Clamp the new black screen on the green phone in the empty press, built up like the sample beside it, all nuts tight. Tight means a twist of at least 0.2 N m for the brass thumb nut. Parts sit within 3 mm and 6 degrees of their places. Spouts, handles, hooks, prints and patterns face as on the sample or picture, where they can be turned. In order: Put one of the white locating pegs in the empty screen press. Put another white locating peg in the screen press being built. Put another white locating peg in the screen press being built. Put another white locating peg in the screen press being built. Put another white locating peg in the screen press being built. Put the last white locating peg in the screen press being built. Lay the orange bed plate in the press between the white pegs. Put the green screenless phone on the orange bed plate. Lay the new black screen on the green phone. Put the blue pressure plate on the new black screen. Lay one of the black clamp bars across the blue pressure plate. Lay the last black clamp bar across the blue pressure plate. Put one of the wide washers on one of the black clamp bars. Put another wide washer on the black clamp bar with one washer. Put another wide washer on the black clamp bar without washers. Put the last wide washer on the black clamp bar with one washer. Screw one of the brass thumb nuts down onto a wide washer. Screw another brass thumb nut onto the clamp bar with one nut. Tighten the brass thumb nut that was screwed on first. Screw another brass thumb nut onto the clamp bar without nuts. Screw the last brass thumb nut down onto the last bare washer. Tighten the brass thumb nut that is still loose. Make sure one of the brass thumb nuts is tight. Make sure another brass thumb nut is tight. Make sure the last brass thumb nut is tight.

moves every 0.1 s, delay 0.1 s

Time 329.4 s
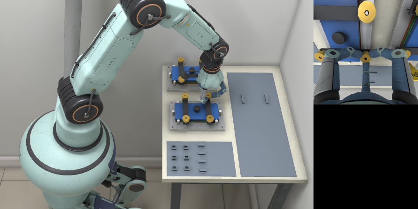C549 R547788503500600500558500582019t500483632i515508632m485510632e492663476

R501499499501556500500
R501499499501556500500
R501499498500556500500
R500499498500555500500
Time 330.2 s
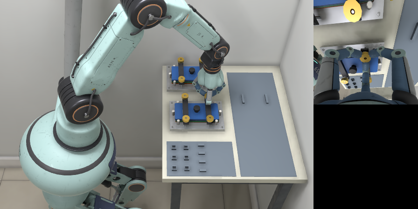C549 R548788503500600500575500434019t500482632i515507632m485509632e493664476

R499499499500556500500
R499499499500556500500
R499499499500555500500
R499499499500556500500
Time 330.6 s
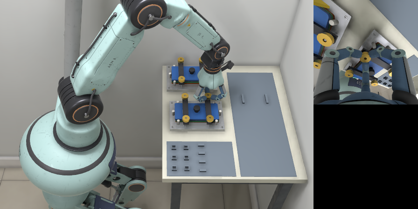C549 R548788503500600500501500400019t500482632i515508632m484509632e493664476

R499499500500556500500
R500499500500552500500
R500499500500533500500
R500499500500511499500m509493493
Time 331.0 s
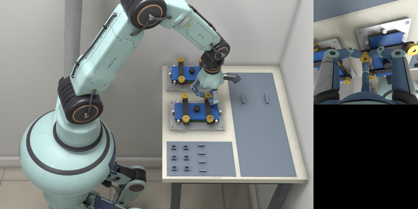C549 R548788503500600500427500432019t500482632i515508632m484509632e493664476

Rt500504498i491498495m508494494
R500499501500500500500t500503498i493499496m507495495
Ri494499497m505497496
R500499500t500501500i498499499m502499499
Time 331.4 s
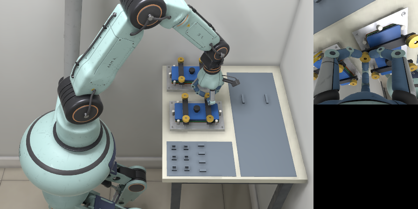C549 R548788503500600500421500439020t500482632i514509632m483508632e493663476

R500499500500499500500t500499500i501500500m499500500
Rt500497500i502501500m498501500
R500499500500495500500t500496499i503501499m497501499
R500500500500476500500i502501499
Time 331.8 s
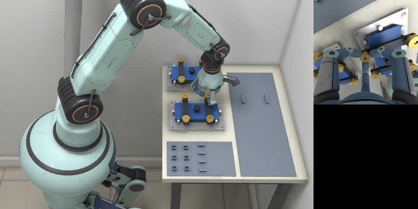C549 R548788503500600500421500439023t500481632i516509633m482509633e493663476

R500500500500455500500t500499500i503502500m499501500
R500500500500446500500
R500500500500445500500t500500501
R499501500500444500500
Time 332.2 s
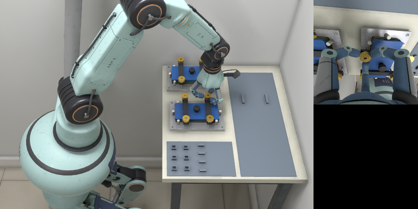C549 R548788503500600500465500406029t500478632i519511632m480511632e493663476

R500501500500444500500
R500500500500444500500
R500500500500444500500
R500500500500444500500
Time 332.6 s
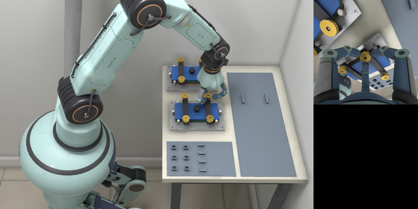C549 R548788503500600500547500412029t500477633i520511633m480511632e493663476

R500500500500445500500
R500500500500444500500
R500500500500444500500
R500500500500445500500
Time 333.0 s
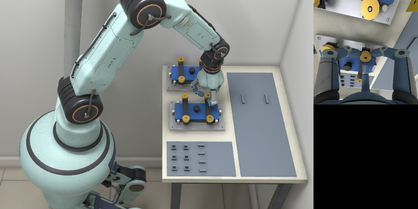C549 R548788503500600500594500467029t500477633i520511633m480511632e493663476

R500500500500445500500
R500500500500444500500
R500500500500444500500
R500500500500444500500
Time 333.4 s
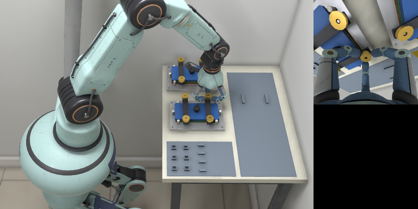C549 R548788503500600500588500548029t500477633i520511633m480511632e493663476

R500500500500444500500
R500500500500445500500
R500500500500444500500
R500500500500444500500
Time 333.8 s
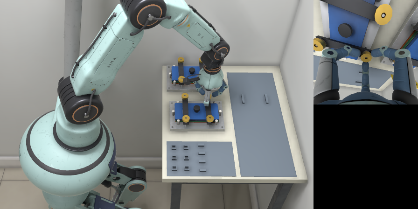C549 R548788503500600500512500599029t500477633i520511633m480511632e493663476

R500500500500444500500
R500500500500444500500
R500500500500444499500
R500500500500444499500
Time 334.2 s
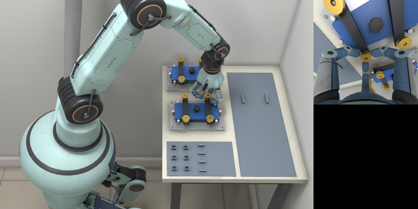C549 R548788503500600500434499575029t500477633i520511633m480511632e493664476

R500500500500444500500
R500500500500445500500
R500500500500448500500
R500500500500468500500
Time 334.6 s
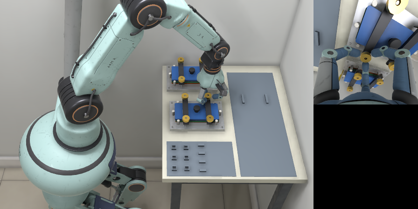C549 R548788503500600500400500500029t500477633i520511633m480511632e493663476

R500500500500488500500
hold
hold
R500500500500501500500t500505500i496497500m504498500
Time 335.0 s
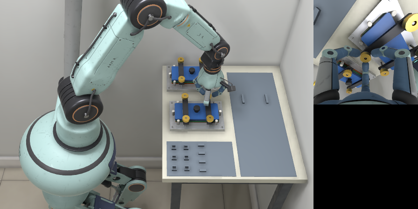C549 R548788503500600500404500471029t500477633i520511633m480511632e493664476

hold
R500500500500501500500t500505500i496498500m504498500
R500500500500502500500t500499500i495498500m500501500
Rt500500499i498499499m502499499
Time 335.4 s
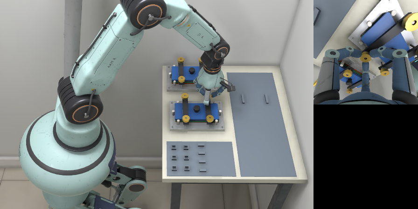C549 R548788503500600500404500472023t500481633i517509633m482510633e493663476

R500500500500505500500t500504497i494497496m507496496
R500500500500525500500t500506496i493496494m509495494
R500500500500545500500t500505497m508495495
R500500500500554500500t500505497i493496495
